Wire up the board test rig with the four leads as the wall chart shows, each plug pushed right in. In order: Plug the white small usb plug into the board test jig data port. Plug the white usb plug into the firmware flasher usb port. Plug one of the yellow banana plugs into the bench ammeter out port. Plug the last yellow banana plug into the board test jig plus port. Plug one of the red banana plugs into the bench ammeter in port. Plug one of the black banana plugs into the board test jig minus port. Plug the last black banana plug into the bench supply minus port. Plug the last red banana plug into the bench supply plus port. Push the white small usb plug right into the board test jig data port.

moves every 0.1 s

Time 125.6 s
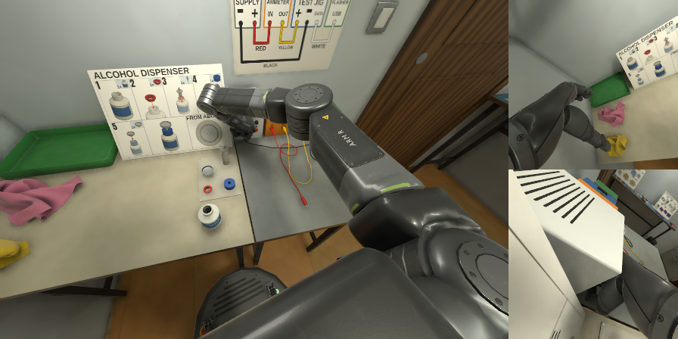C552 R492619386498599510598500518000t518536605i519556607m506545563r490543556l478542551e532554333 L369508290500600500541500409096t515512623i521394624m504394625r487393622l472396602e373524225 E476548

Rt502514493i504484488
Rt500505498i501494497
R501499499t500499500i500501500
Rt500499500
Rt500498500i500501500
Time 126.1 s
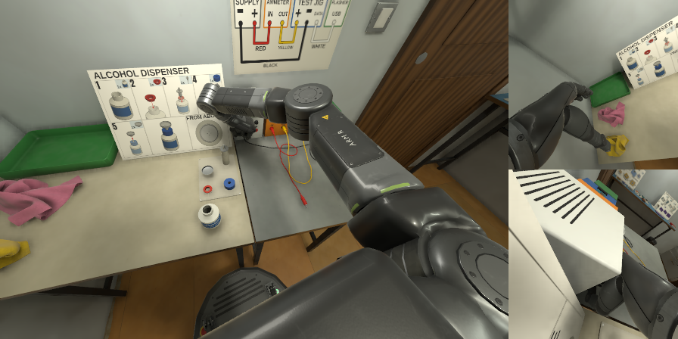C552 R492619386498599510598500518002t518534606i518558608m506545563r490543556l478542551e532554333 L369508290500600500541500409096t515512623i521394624m504394625r487393622l472396602e373524225 E476548

Rt500497501i500501500
Rt500494500i499506499m500500502r500499501l500499501
Rt499492501i498510499m500499505r500497503
Rt499496500i499508500m500498507r500498506l501498505
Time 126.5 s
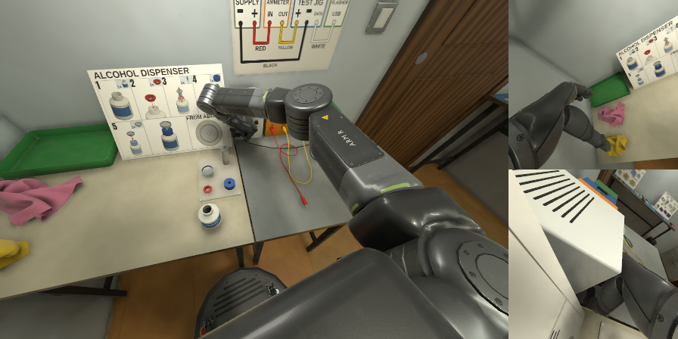C552 R492619386498599510598500518013t518527606i517566607m506544567r490540558l478540552e532554333 L369508290500600500541500409096t515512623i521394624m504394625r487393622l472396602e374524225 E476548

Ri499503500m500499507r500499504l501499504
Rt500501500m500500505r500500503
Ri500499500m500501503r500501504l500500502
R501498499e497496500
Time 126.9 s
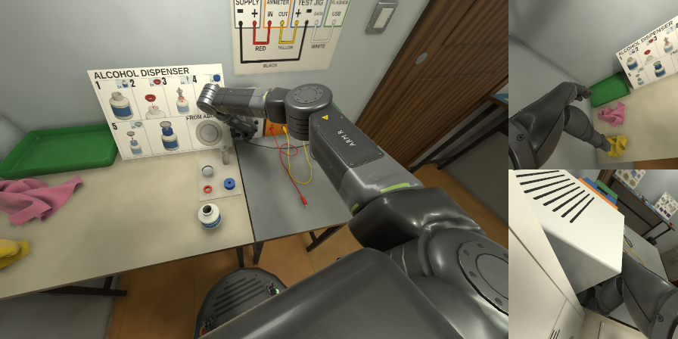C552 R492619386498599510598500518013t518527606i517567608m506544573r490540563l478539556e532554333 L369508290500600500541500409096t515512623i521394624m504394625r487393622l472396602e374524225 E476548

R502491496m500500501r500500502l500500502
R504483491r500500502
R513474476l500500502
R521471464500497500500t500498500i500502500r500500501e540473505
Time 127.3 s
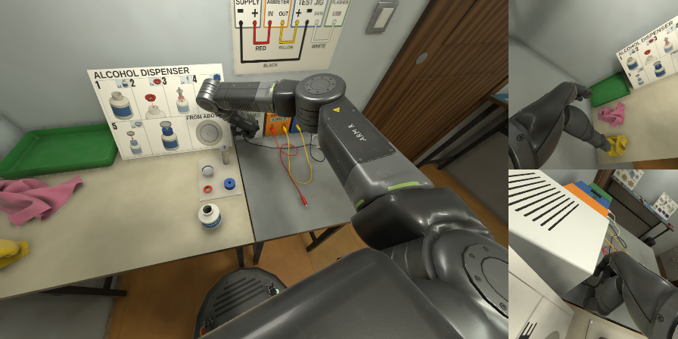C552 R494614382498599510598500518012t518527606i517566608m507543574r490541566l478539558e536549334 L369508290500600500541500409096t515512623i521394624m504394625r487393622l472396602e374524225 E476548

R525476463500487500500l501500501e546464502
R524484468499477500500e544467499
R520492476498470500500e543479497
R517494482499467500500e543486495
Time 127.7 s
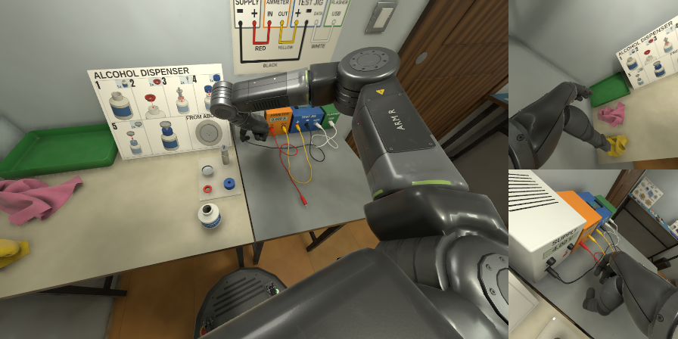C552 R502607369494599509588501548015t518525606i517568608m507543574r490540566l479539559e554538335 L369508290500600500541500409096t515512623i521394624m504394625r487393622l472396602e373524225 E476548

R517495484499466500500
R517496484500466500500
R517497484500467500500
R517497484500467500500
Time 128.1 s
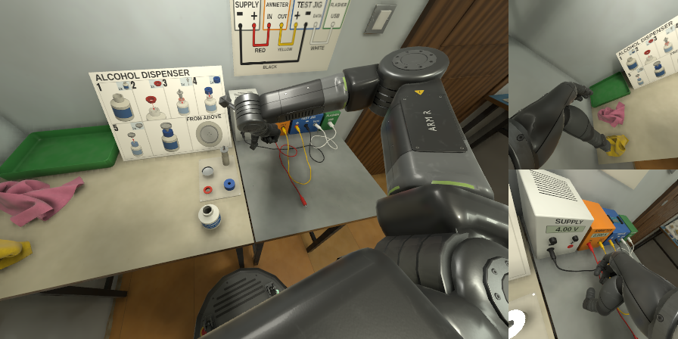C552 R508606363491599505557501582015t518525606i517568608m507543574r490540566l479539559e571536332 L368509290500600500541500409096t515512623i521394624m504394625r487393622l472396602e373524225 E476548

R517496484500467500500
R518497484500466500500
R518498484500466500500
R518499484500466500500
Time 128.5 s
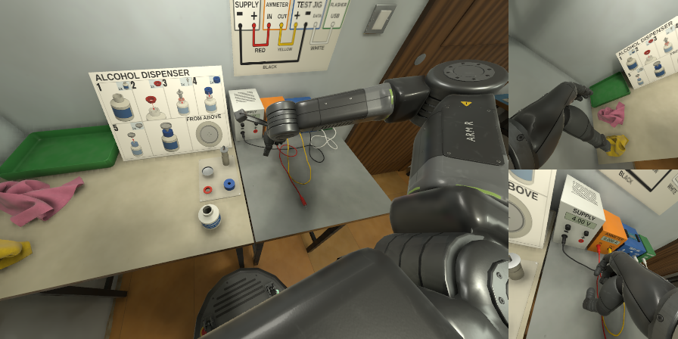C552 R515606357490600501515500599015t518525606i517568608m507543574r490540566l479539559e590537325 L368509290500600500541500409096t515512623i521394624m504394625r487393622l472396602e373524225 E476548

R518499484500467501500
R518499484500467501500
R518499483500467500500
R517500483500466500500
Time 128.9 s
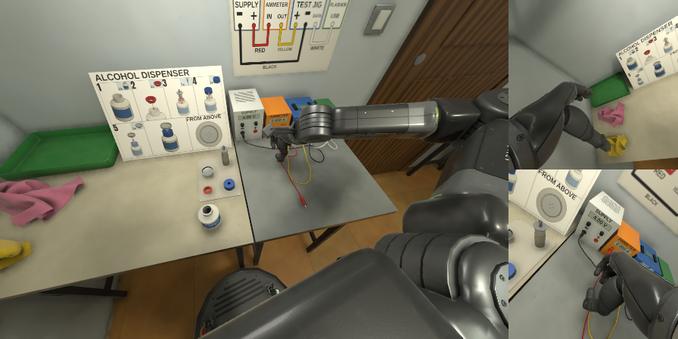C552 R521606350491599497471501596015t518525606i517568608m507543574r490540566l479539559e608543312 L368509290500600500541500409096t515512623i521394624m504394625r487393622l472396602e373524225 E476548

R517501484500466500500
R517501484500466501500
R516501484500466500500
R515501484500466500500
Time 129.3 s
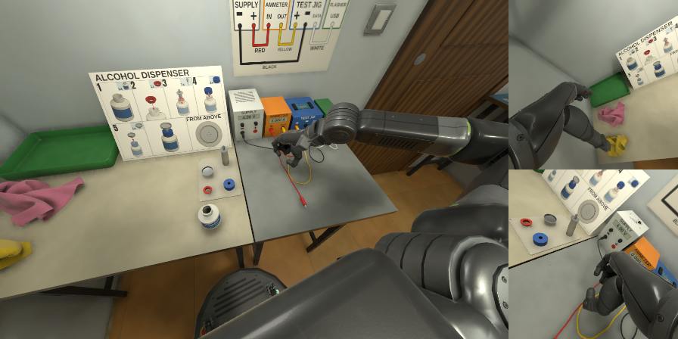C552 R528606344493599492431501573015t518525606i517568608m507543574r490540566l479539559e619548299 L368509290500600500541500409096t515512623i521394624m504394625r487393622l472396602e373524225 E476548

R515502484500466500500
R515503484500466500500
R514504483500466500500
R512504483500466500500
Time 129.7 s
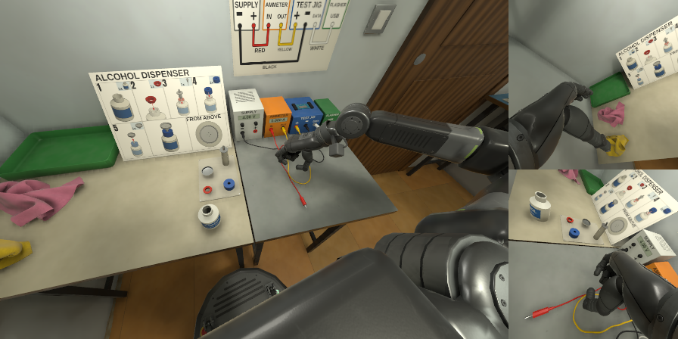C552 R533608338497599490406500535015t518525606i517568608m507543574r490540566l479539559e622551294 L368509290500600500541500409096t515512623i521394624m504394625r487393622l472396602e373524225 E476548

R512504483500465500500
R511504483500465500500
R511505482500466500500
R512508480499468500500
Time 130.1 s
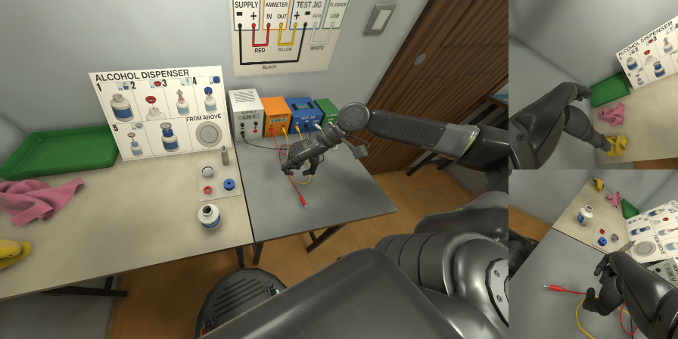C552 R538610332501599490400500496015t518525606i517568608m507543574r490540566l479539559e622551294 L368509290500600500541500409096t515512623i521394624m504394625r487393622l472396602e373524225 E476548

R515515471499476500500
R518523464500485500500e510512480
R514525469e511512479
R508521482500498500500
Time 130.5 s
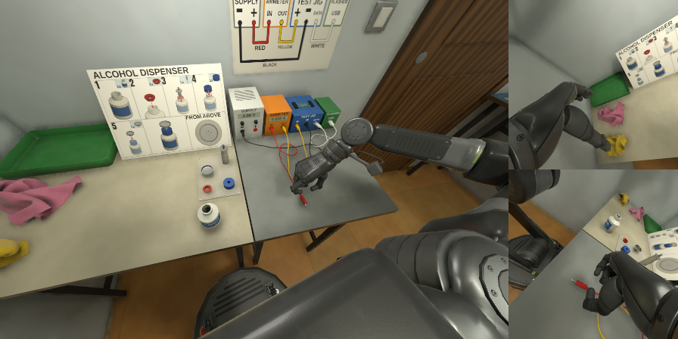C552 R544616320503599490404500472015t518525606i517568608m507543574r490540566l479539559e625553289 L368508290500600500541500409096t515512623i521394624m504394625r487393622l472396602e373524225 E476548

R502512493
hold
hold
hold
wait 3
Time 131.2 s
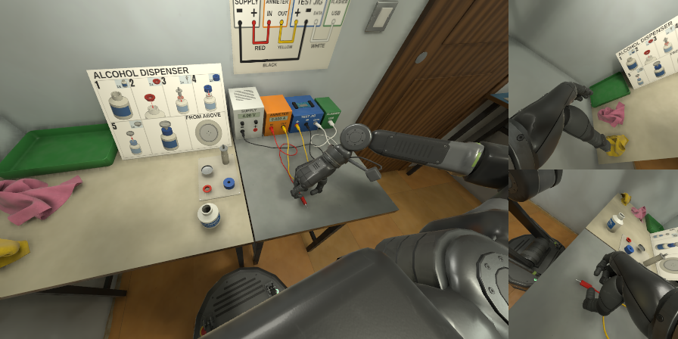C552 R544619318503599490404500472015t518525606i517568608m507543574r490540566l479539559e625553288 L369507290500600500541500409096t515512623i521394624m504394625r487393622l472396602e373523225 E476548

R499499501
hold
hold
hold
R499506500
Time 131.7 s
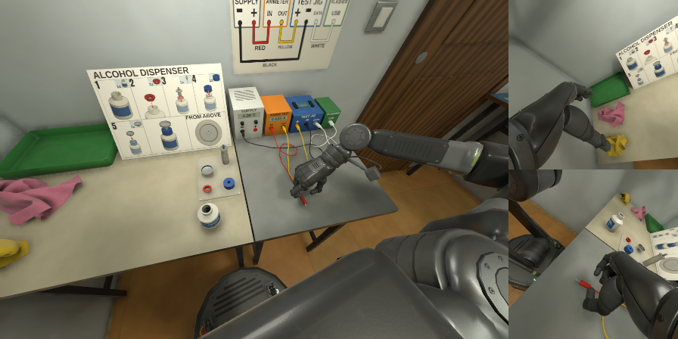C552 R544619318503599490404500472015t518525606i517568608m507543574r490540566l479539559e625553289 L369507290500600500541500409096t515512623i521394624m504394625r487393622l472396602e373523225 E476548

R498513500
R498517500
R499516500501499500500
R500514500
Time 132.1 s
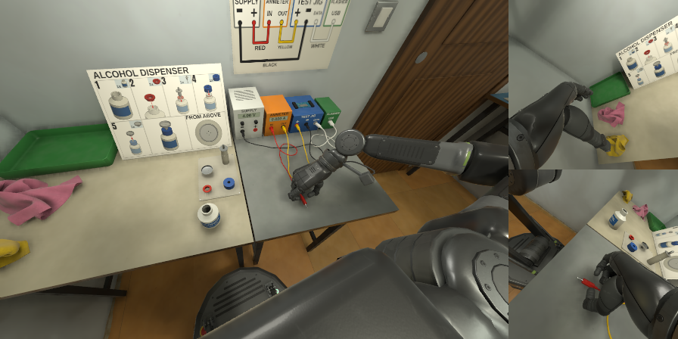C552 R544625318503599490404500472015t518525606i517568608m507543574r490540566l479539559e624553291 L369507290500600500541500409096t515512623i521394624m504394625r487393622l472396602e373523225 E476548

R500511500
R500507500
R500504500
hold
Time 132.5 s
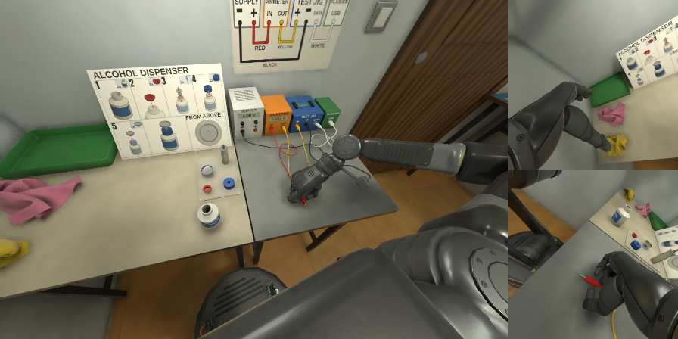C552 R544628318503600491404500471015t518525606i517568607m507543574r490540566l479539559e623553292 L369507290500600500541500409096t515512623i521394624m504394625r487393622l472396602e373523225 E476548

hold
Rt500505500i500495500
hold
hold
Ri501495500
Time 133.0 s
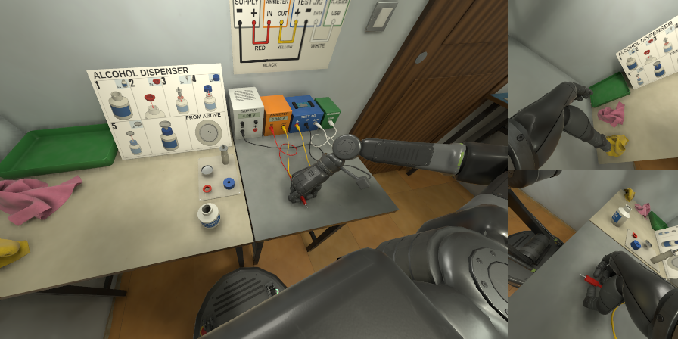C552 R544629318503600491404500471010t518529606i518564607m507543574r490540566l479539559e623553292 L369507290500600500541500409096t515512623i521394624m504394625r487393622l472396602e373523225 E476548

hold
Rt500502500i501496500
Rt500503500i500496500
Rt500504500i500496500
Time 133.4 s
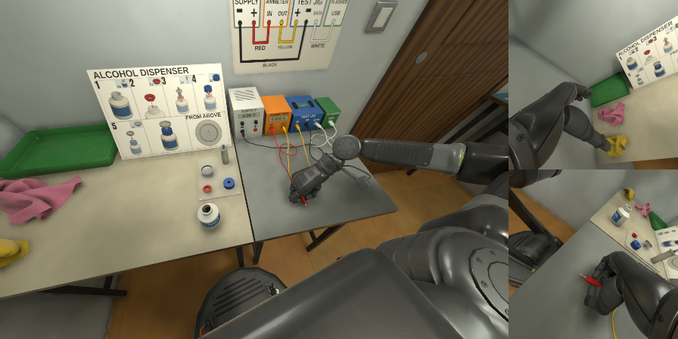C552 R544629318503600491404500471005t518531606i519559607m507543574r490540566l479539559e623553292 L369507290500600500541500409096t515512623i521394624m504394625r487393622l472396602e373523225 E476548

Rt500504501i500496501
Rt500504501i501496501
Rt500503498i500497498
Rt501511493i502490492m500500497r500500497l500500498
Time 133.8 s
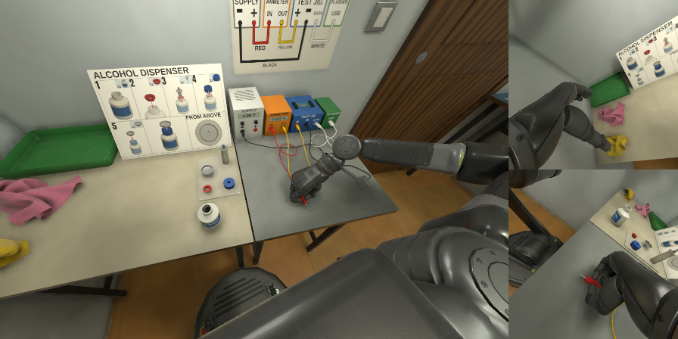C552 R544628318503600491404500471001t518534607i519557608m507543574r490540566l479539559e623553292 L369507290500600500541500409096t515512623i521394624m504394625r487393622l472396602e373523225 E476548

Rt503519488i504483487
Rt503519489i504483488m500500497r500500497l501500497
Rt503519489i504481488m500500497r500500497
R500495500m500500497l501501498
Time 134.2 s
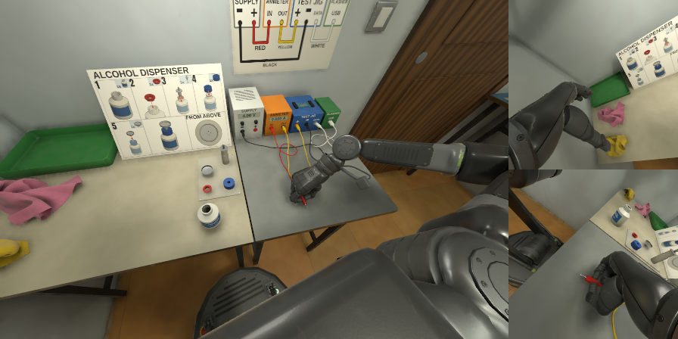C552 R544629318503600491404500471000t518536604i519556606m507543570r490540562l479540556e623553292 L369507290500600500541500409096t515512623i521394624m504394625r487393622l472396602e373523225 E476548

R499487500m500500497r500500497l500500498
R497472503m500500497l500500498
R493455507m500500497r500501497l500500498
R487447514500503500500
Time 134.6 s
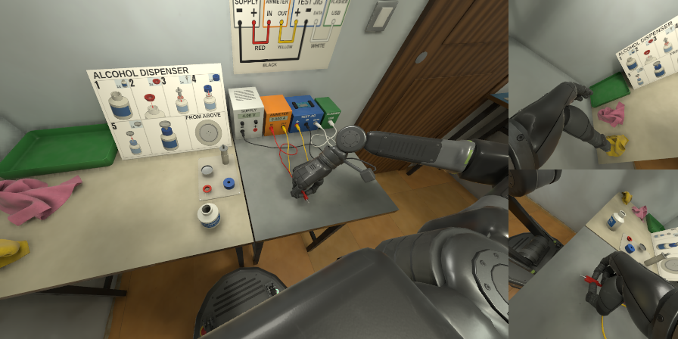C552 R543619320503600491404500471000t518536605i519555607m507544566r490541559l479540553e624552291 L369507290500600500541500409096t515512623i521394624m504394625r487393622l472396602e373523225 E476548

R480449520499508500500m500501497r500501498l500501498
R478462523499516500500
R482476520500525500500i504481486r500501498
R488488516500531500500
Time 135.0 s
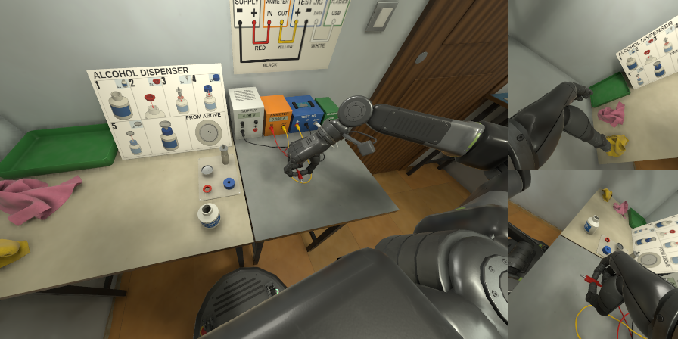C552 R535604327501599490400500491000t518536605i519555607m507545563r490542557l479541552e622550294 L369507290500600500541500409096t515512623i521394624m504394625r487393622l472396602e373523225 E476548

R491493513500534500500
R491495512500534500500
R490496512500534500500
R489497513501534500500
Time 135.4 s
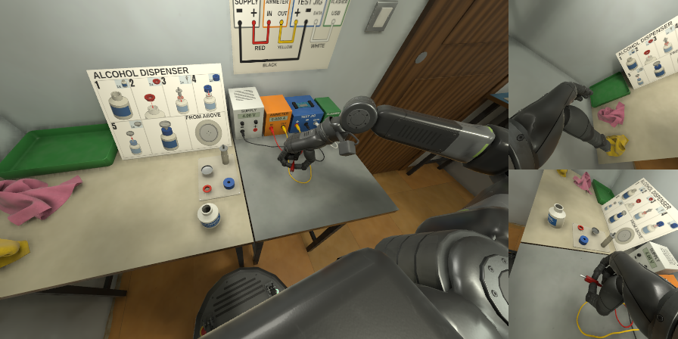C552 R531602333497599490406501535000t518536605i519555607m507545563r490542556l479541551e623551292 L369507290500600500541500409096t515512623i521394624m504394625r487393622l472396602e373523225 E476548

R489498514501534500500
R490499514500534500500
R490500514500534500500e491493517
R490501514500534500500e487490522
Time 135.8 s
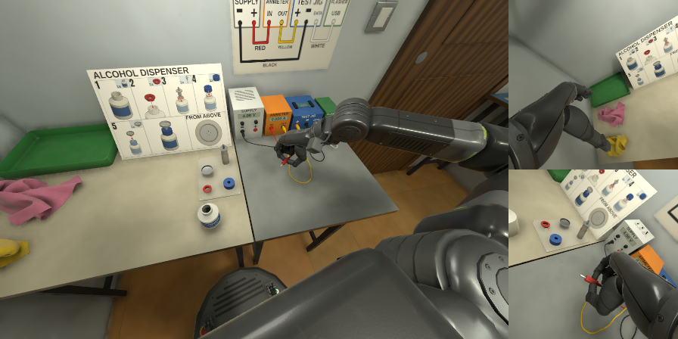C552 R527602338493599492432501573000t518536605i519555607m507545563r490542556l479541551e621550296 L369508290500600500541500409096t515512623i521394624m504394625r487393622l472396602e373524225 E476548

R490501515501534500500e483488527
R490503515501534500500e479489530
R490503515501534500500e473489533
R490503514500534500500e467488535
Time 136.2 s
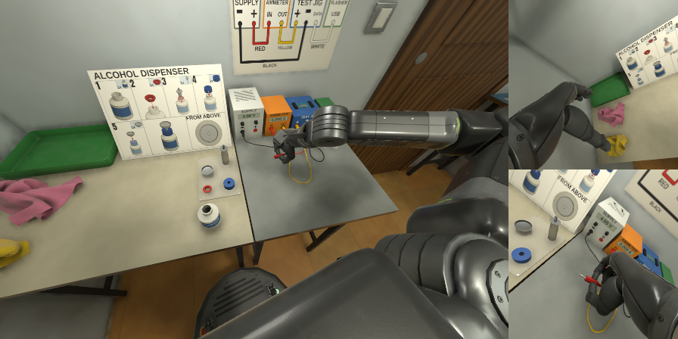C552 R523603344491600497470500595000t518536605i519555607m507545563r490542556l479541551e613546307 L368508290500600500541500409096t515512623i521394624m504394625r487393622l472396602e373524225 E476548

R490504514500535500500
R491505514500534500500
R491506514500534500500
R492506513500534500500
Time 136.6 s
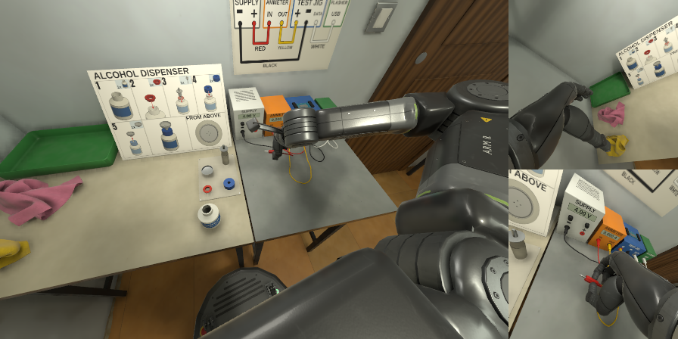C552 R520605349490600500510501599000t518536605i519555607m507545563r490542556l479541551e598543320 L369508290500600500541500409096t515512623i521394624m504394625r487393622l472396602e373524225 E476548

R491506513500534500500e457497526
R492507513500534500500e456499523
R492507513500534499500e459500520
R493508512500534499500e460506517
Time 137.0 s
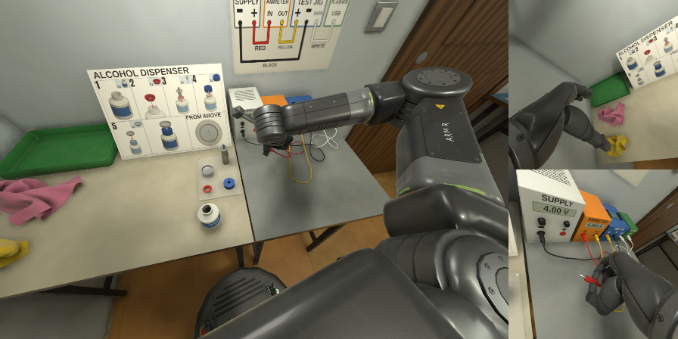C552 R516608355492600505558501581000t518536605i519556607m507545563r490542556l479541551e582542329 L369508290500600500541500409096t515512623i521394624m504394625r487393622l472396602e373524225 E476548

R493506513501534500500e464506513
R495508511500533500500e465510511
R495507512500534500500e465503509
R494511515500531499500e464502508
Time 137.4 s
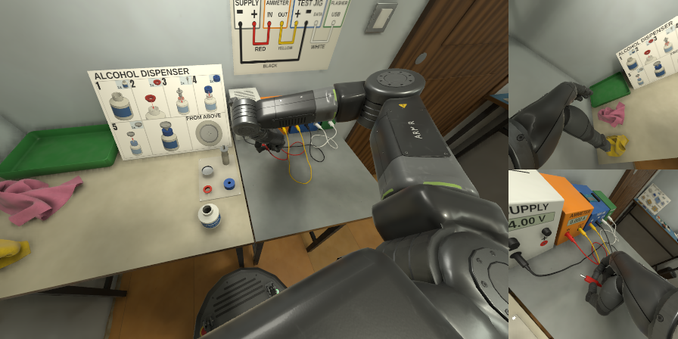C552 R514612361495600508588501547000t518536605i519556607m507545563r490542556l479541551e568545334 L369508290500600500541500409096t515512623i521394624m504394625r487393622l472396602e373524225 E476548

R492514522501527500500e465504506
R492518523500519500500
R494516521
R497512514t502518490i504481485r499501499l500501499
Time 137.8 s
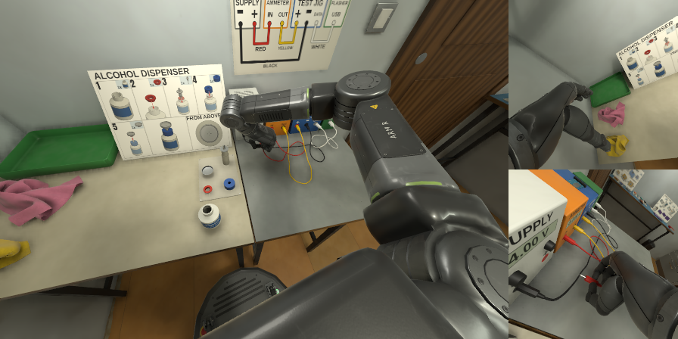C552 R511618369498600509598500521000t518536605i519556607m507545563r490542556l479541551e557548335 L369508290500600500541500409096t515512623i521394624m504394625r487393622l472396602e373524225 E476548

hold
hold
hold
R501499500
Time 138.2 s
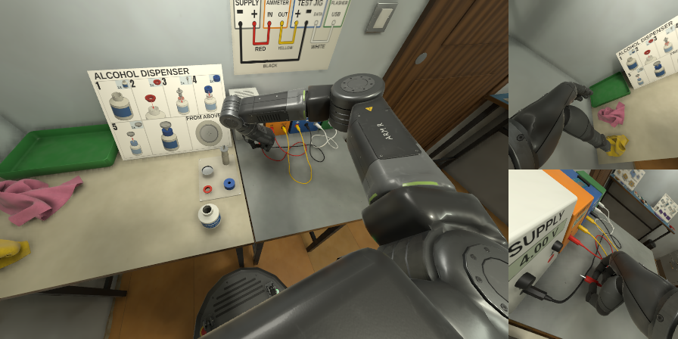C552 R510620371498600509598500521000t518536605i519556607m507545563r490543555l478542551e556549336 L369508290500600500541500409096t515512623i521394624m504394625r487393622l472396602e373524225 E476548

hold
hold
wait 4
R502499499
hold
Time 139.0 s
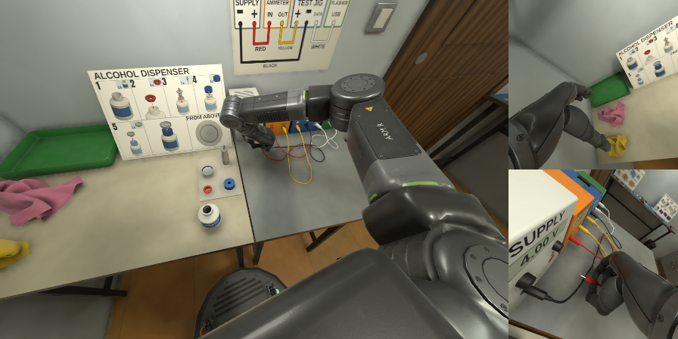C552 R510620371498600509598500521000t518536605i519555607m507545563r490543555l478542551e556549336 L369508290500600500541500409096t515512623i521394624m504394625r487393622l472396602e373524225 E476548

hold
hold
R499498507500502500500
R496497515
